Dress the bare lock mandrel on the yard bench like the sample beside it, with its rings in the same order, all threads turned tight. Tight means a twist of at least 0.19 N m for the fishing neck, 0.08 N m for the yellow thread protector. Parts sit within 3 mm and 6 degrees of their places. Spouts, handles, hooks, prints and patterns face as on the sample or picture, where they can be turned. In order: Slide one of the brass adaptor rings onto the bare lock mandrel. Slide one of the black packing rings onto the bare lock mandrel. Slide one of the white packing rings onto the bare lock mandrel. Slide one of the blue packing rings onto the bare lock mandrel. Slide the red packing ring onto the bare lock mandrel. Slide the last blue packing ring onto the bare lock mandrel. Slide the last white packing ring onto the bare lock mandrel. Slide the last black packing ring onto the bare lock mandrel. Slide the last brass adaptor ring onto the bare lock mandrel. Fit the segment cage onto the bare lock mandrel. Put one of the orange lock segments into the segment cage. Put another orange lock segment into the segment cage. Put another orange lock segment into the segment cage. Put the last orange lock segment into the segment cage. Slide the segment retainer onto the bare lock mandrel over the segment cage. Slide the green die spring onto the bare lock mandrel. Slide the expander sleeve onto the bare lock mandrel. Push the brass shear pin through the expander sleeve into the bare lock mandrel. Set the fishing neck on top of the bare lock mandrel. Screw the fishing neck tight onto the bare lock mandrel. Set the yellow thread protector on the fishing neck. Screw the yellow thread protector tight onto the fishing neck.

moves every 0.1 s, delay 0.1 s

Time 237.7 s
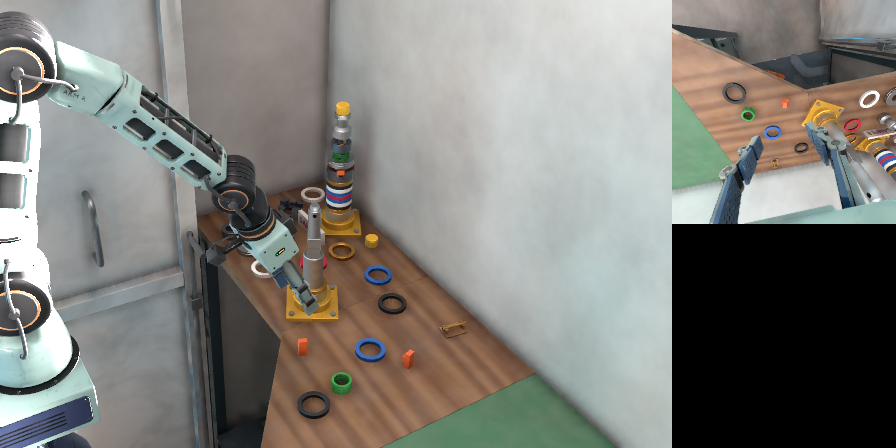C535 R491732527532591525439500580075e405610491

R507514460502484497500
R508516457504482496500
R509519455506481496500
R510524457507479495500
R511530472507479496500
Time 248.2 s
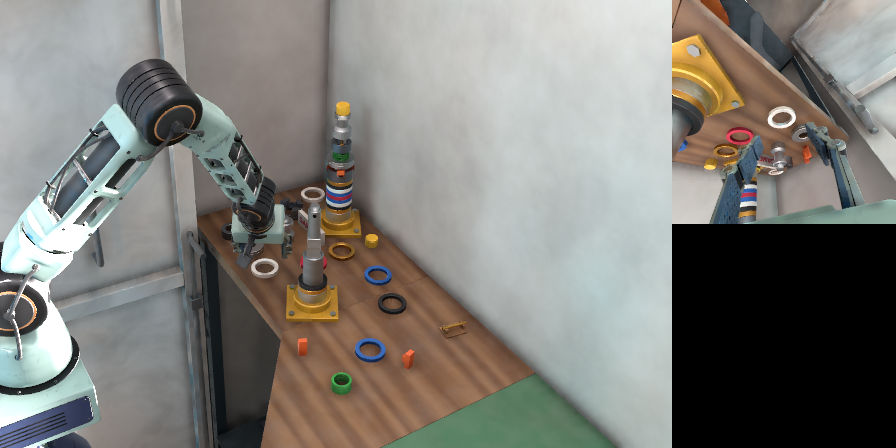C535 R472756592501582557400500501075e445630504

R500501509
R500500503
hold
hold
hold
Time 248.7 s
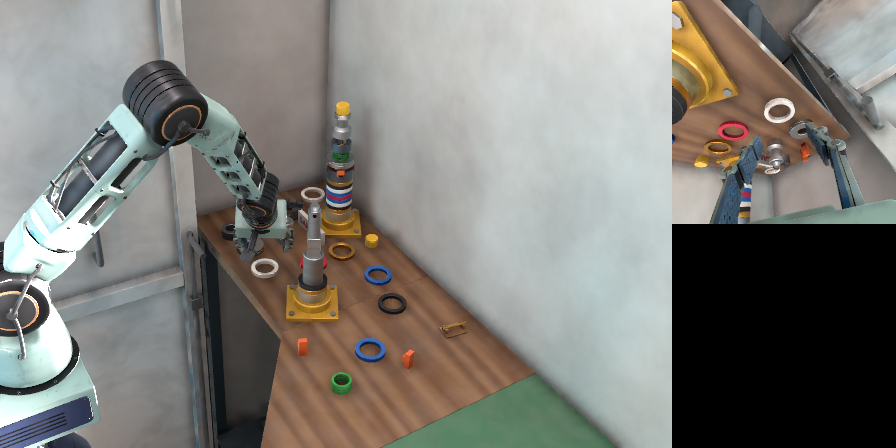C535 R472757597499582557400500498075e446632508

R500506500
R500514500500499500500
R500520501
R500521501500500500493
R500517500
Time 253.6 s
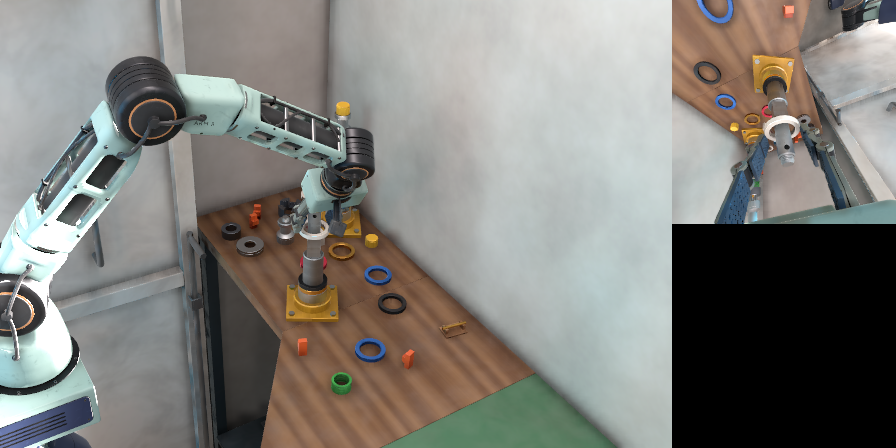C535 R498722570479582553407500464055e441627498

R500520500500500499500
R500528500
R500531499
R500534499
R500531499
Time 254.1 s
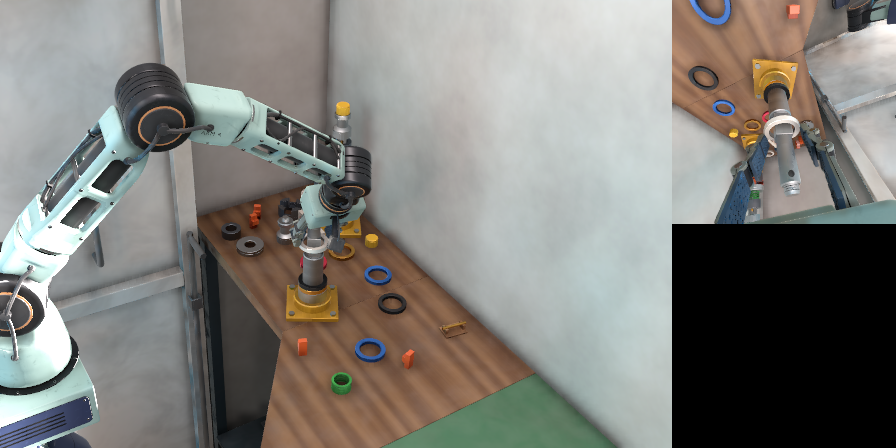C535 R498732570480582554407501464055e445630498

R500528499
R500528499
R500528499
R500528499e510511505
R500524499e508510505
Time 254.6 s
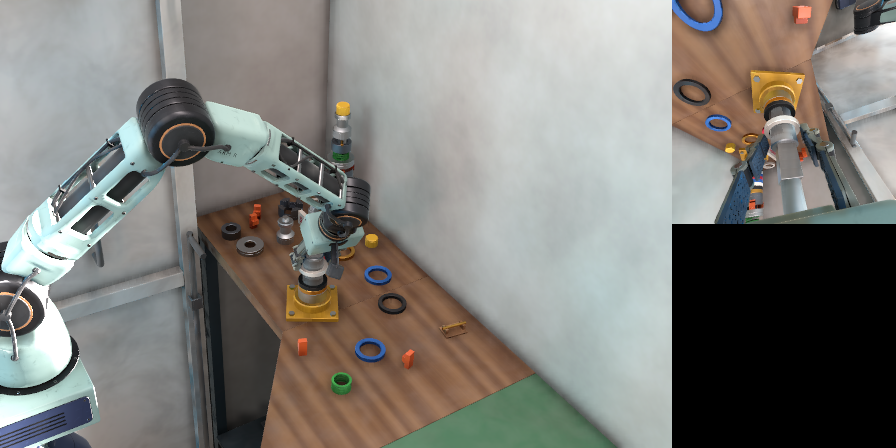C535 R498745570480582554407501464055e451635498

R500519499e507508503
R500512499e504505502
hold
hold
hold
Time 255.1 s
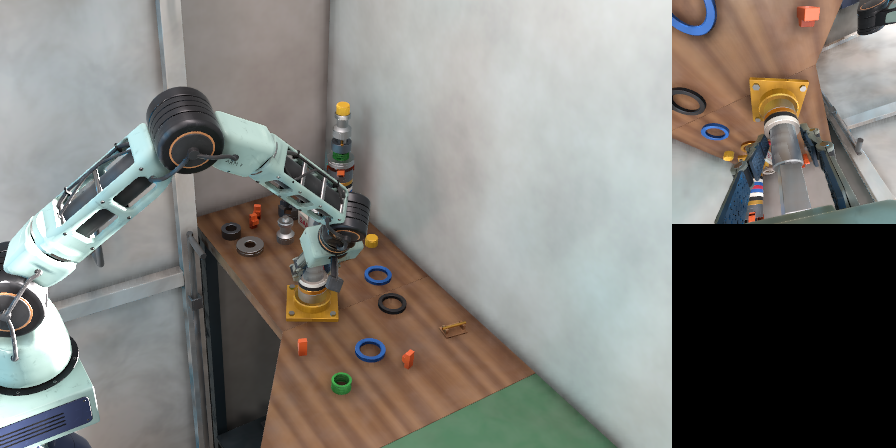C535 R498751570480582554407501464055e454638499

hold
R500507499499500500510
R500505499499500500513
R500503499
R500497500
R501495498
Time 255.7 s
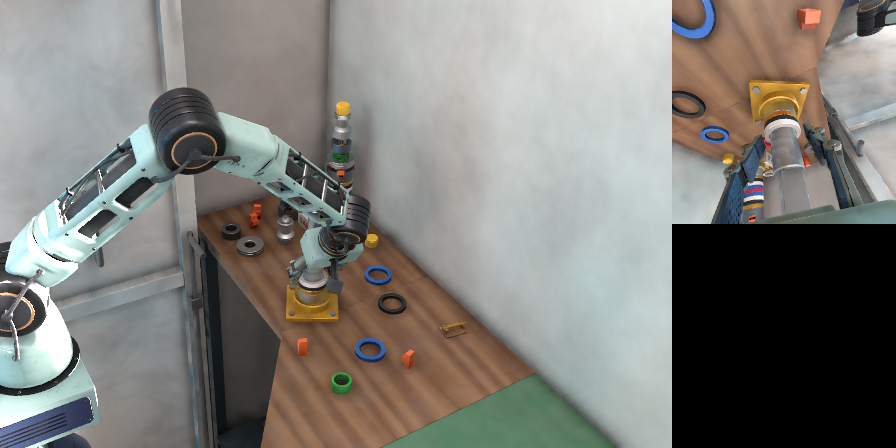C535 R498752570480582553407500464068e454638499

R503496494500500500504
R507494484
R513491475500500500503
R523487474500504500500
R532484482500510500500
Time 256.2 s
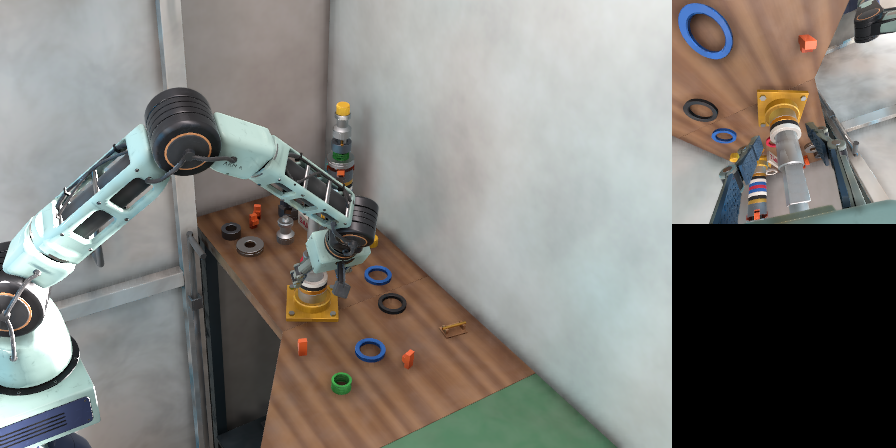C535 R502748561480582554406501465075e453637496

R540484500500516500500
R545487518500520500500
R544495531500521500500
R539503538500520500500
R528513543500516500500
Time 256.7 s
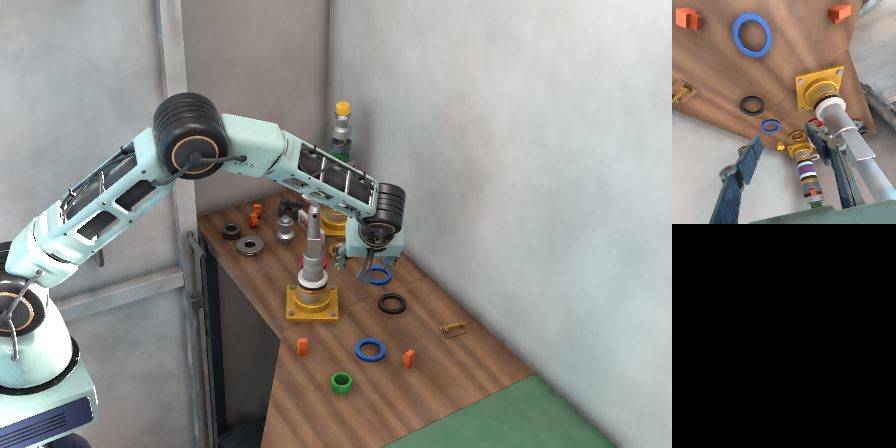C535 R525742567498582557400500497075e455639498

R518521546500513499500
R509527545501509499500
R502528541501505499500
R499524531500503499500e502517523
R498516521
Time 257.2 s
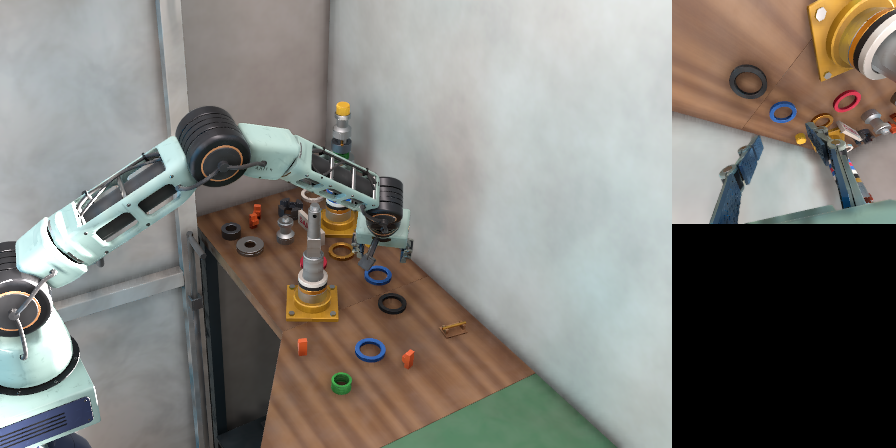C535 R533754590508582557401499514075e460651512

R498508511
hold
hold
hold
hold
R500507500
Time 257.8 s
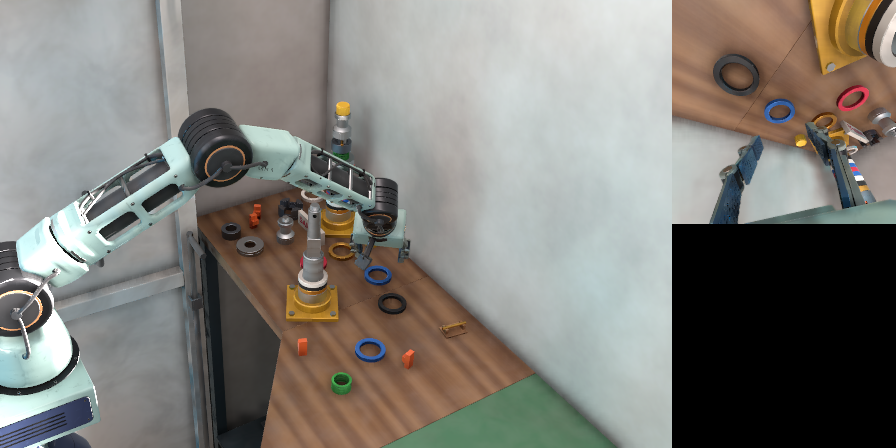C535 R532757594509582557401500515075e461655517

R500514501
R500520501
R499521501500500500493
R499518500
R500512500
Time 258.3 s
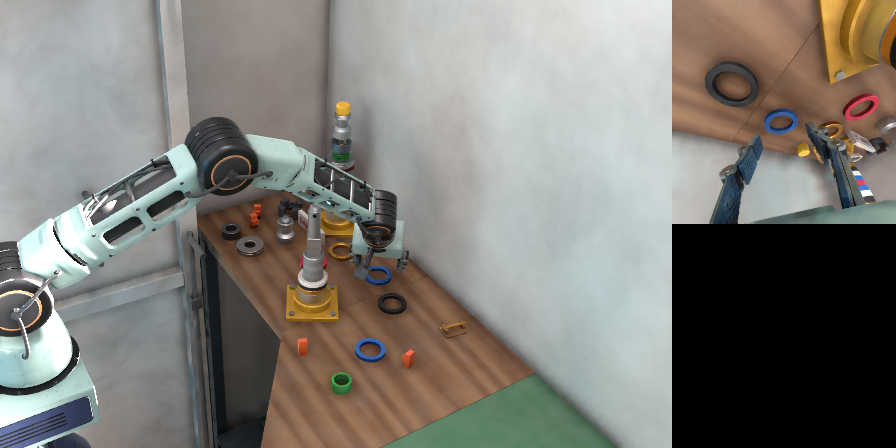C535 R532765594509582557401500515075e463659517

R500506500
hold
hold
R500500500500501500476
hold
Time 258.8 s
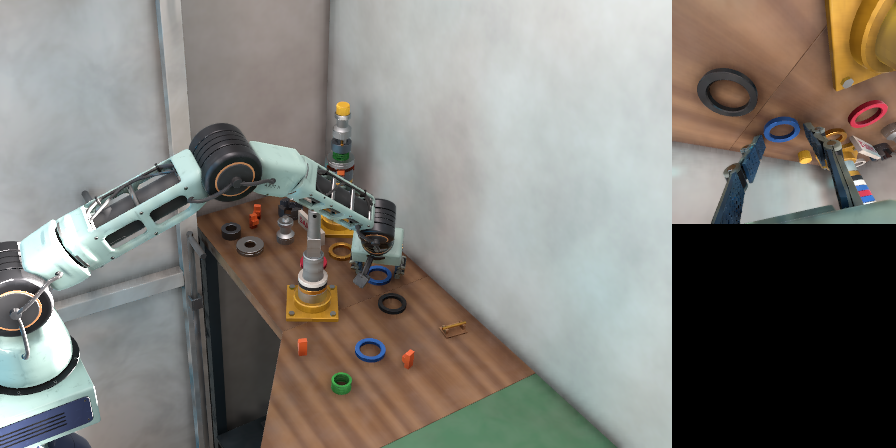C535 R532768594509582557401500515068e464661517

hold
hold
hold
hold
hold
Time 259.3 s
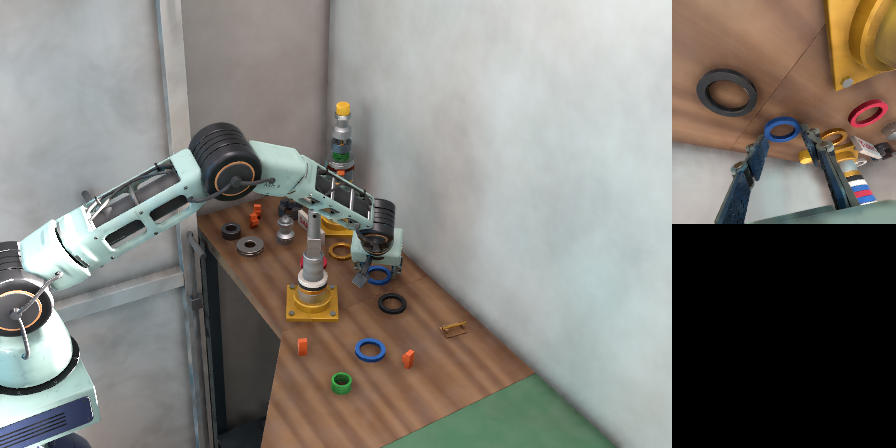C535 R532768594509582557401500516055e464661517

hold
R500490500500499500500
R500478500500498500500
R500465499500497500500
R500456500500496500500
R499449500500495501500
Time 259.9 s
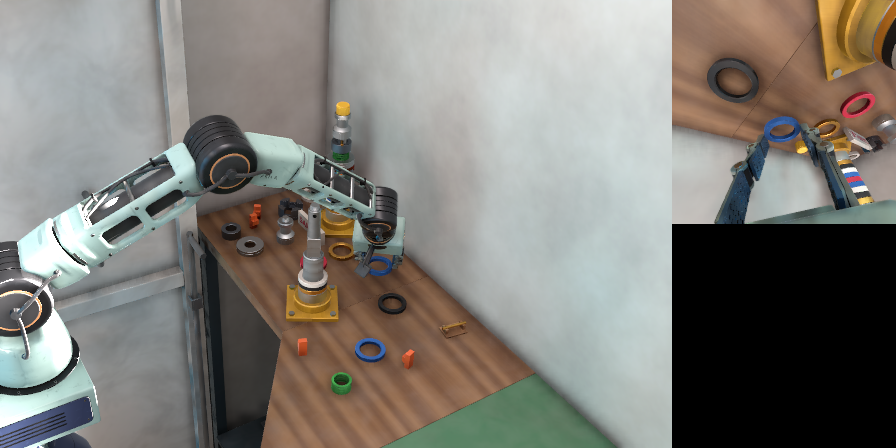C535 R532759594508582557401501513055e462656517

R497447499500495501500
R495448496500495500500
R491449492500495500500e485477494
R486451489500495500500
R481454487500494501500
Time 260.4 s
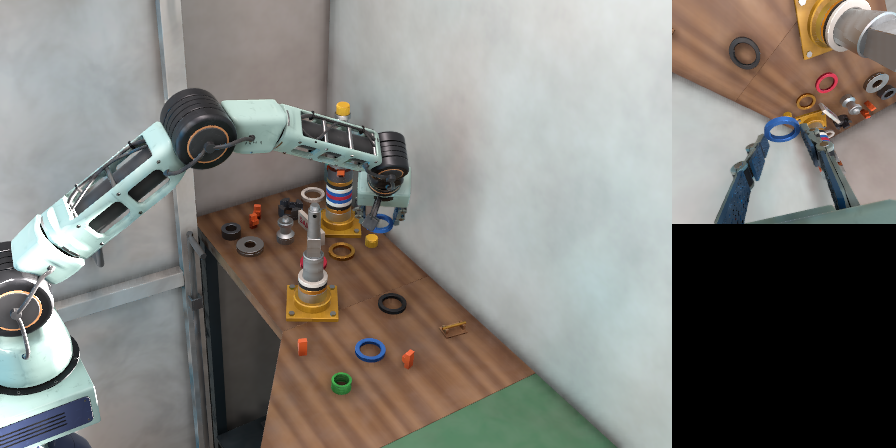C535 R530733593503582557400500505055e454644514

R476457482500494501500
R473460478500494501500
R469464476500494500500
R467468475500494501500
R465470473500493501500
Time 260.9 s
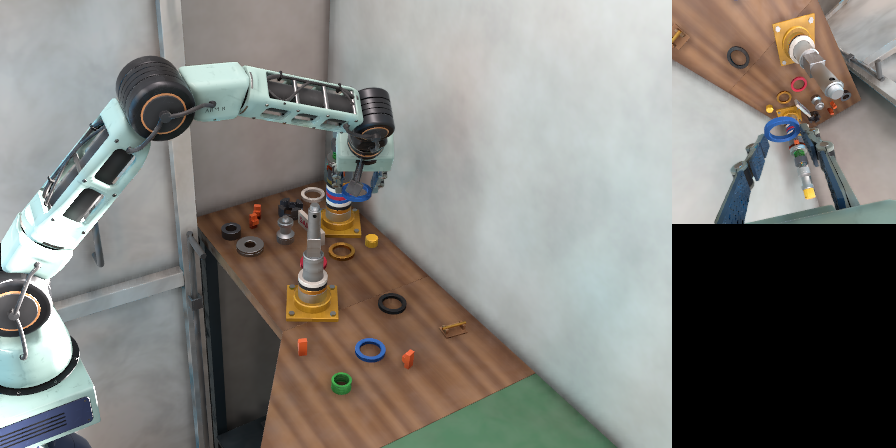C535 R516707582497582558400501494055e441628505

R465475473499493501500
R471493478499493501500
R479513484500493501500
R490528492
R497534498
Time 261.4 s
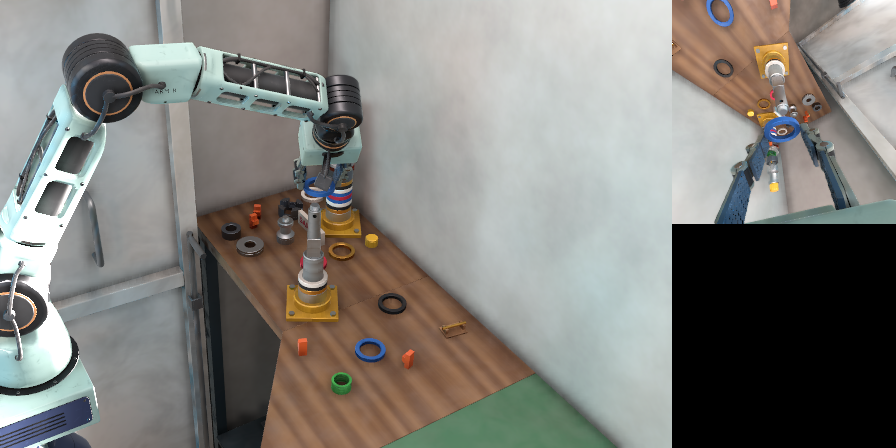C535 R499700570490582557402500482055e428619497

R499538500
R500538500
R500531500
R500522500
R500512500
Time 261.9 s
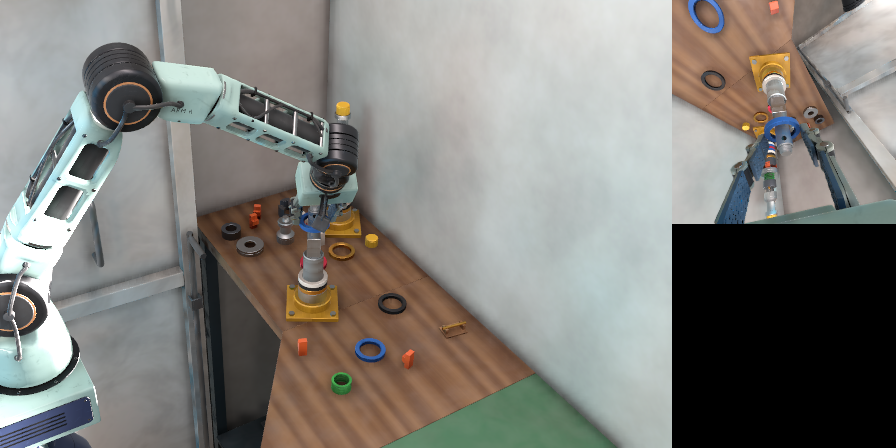C535 R498718570489581557402500481055e435622498

hold
hold
hold
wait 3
R500508500499500499500
R500518499
